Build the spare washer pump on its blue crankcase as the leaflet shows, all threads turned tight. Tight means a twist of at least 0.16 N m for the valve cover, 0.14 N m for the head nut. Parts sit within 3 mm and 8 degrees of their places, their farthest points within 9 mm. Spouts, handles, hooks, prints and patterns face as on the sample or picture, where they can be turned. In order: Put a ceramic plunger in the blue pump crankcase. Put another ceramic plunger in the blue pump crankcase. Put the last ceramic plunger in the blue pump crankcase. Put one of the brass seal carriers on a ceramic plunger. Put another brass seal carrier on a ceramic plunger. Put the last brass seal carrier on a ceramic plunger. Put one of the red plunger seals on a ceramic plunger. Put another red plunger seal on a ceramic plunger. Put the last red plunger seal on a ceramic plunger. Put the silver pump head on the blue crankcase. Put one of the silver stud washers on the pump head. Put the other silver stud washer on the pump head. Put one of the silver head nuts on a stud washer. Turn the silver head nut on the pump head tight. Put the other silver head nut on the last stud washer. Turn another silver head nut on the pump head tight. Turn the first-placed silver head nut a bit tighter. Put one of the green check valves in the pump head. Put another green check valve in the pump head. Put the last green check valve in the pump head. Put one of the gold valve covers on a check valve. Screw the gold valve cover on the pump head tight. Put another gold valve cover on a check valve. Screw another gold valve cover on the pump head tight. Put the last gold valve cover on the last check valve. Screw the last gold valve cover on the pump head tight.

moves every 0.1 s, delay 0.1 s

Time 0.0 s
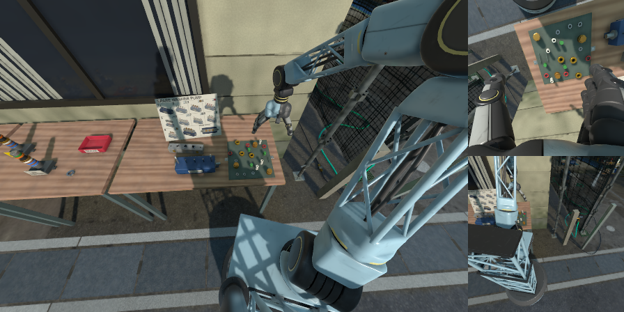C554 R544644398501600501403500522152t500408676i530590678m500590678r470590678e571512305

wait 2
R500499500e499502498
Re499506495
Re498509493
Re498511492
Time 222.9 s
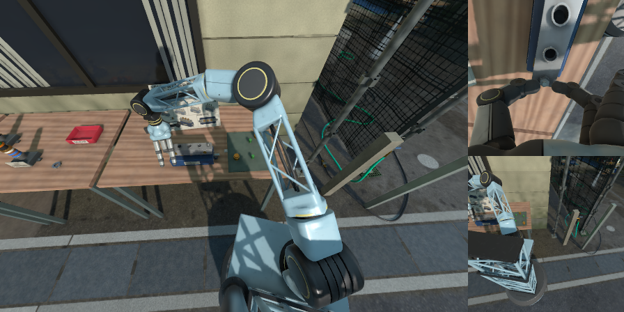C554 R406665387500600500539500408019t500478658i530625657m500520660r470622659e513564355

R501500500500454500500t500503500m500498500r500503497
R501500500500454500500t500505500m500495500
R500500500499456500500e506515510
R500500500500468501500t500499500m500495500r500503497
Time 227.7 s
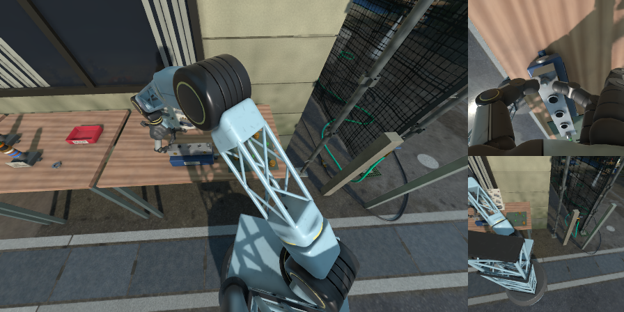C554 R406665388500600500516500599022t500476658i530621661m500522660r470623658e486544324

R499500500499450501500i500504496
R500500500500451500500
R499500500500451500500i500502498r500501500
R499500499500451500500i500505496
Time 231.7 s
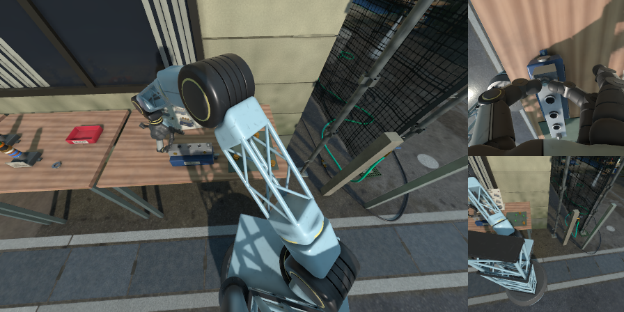C554 R406665388500600500536500593009t500480658i530595676m500513660r470608670e486544323

R500500499500538499500t500502499m500497498
R500500500500525500500t500499500m500501500
R500500500501512500500
Rt500498500m500502500
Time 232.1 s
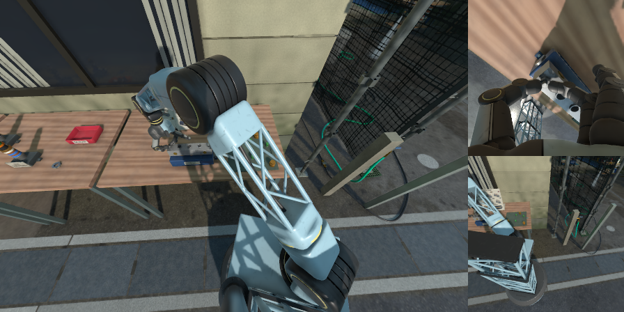C554 R406665387500600500570500572010t500480658i530595676m500514660r470608670e483543319

Rt500498500i500505497m500504500r500503498
Rt500497500m500505500
Rt500495500i500514492m500506500r500508494
Rt500497500i500518489
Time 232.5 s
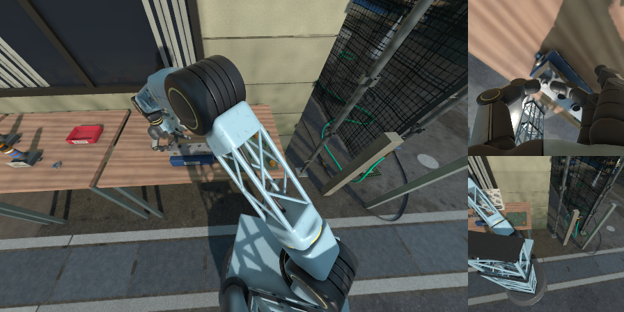C554 R406665387500600500570500572019t500477658i530601672m500519660r470611668e482543319

Rt500499500i500516491
R501499500500499500500i500511493r500505496
R500499500500485500500i500509493r500512490
R500499500499466500500i500507494
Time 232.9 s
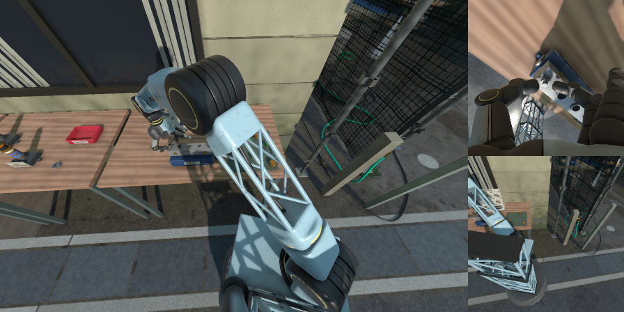C554 R406665388500600500559499580022t500476658i530621660m500521660r470618663e483543319

R500500500499453501500
R500500501500450501500
R500500500500451501500r500504496
R499500499500451500500r500503497
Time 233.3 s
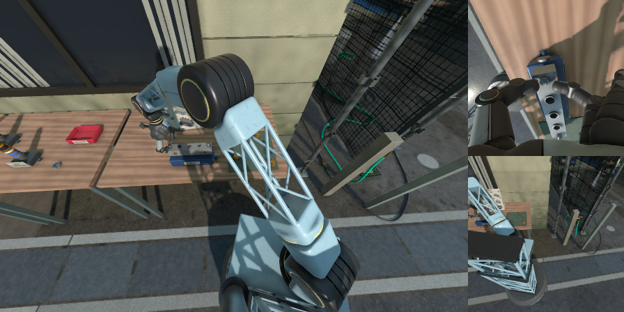C554 R406665388500600500494500600022t500476658i530624657m500521660r470622659e488544325

R500500500499451500500r500503497
R500500500499451500500r500504496
R500500499500451501500
R499500499500451501500
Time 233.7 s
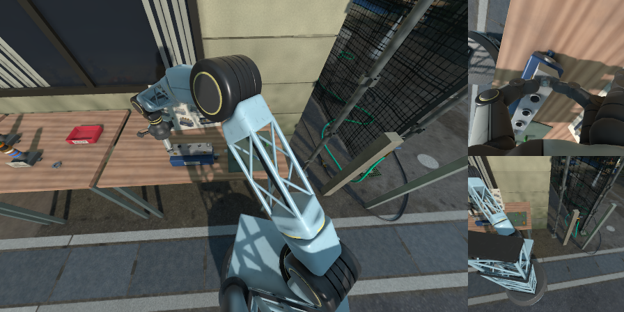C554 R406666387500600500431500573022t500476658i530624657m500521660r470622659e493546331

R500499499500451501500
R500499500499451500500
R500500499499451500500
R500500499500451501500
